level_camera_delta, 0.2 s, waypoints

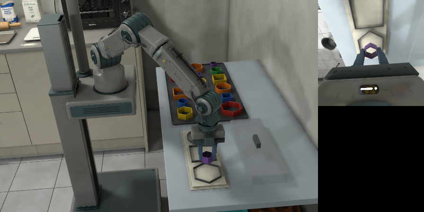R 121 862 1044, -1 100 0, 100 1 4, 36. Base. Camera 949, -3 52 85, 100 6 0

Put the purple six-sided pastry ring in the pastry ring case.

R501510491499499500497 B500500499
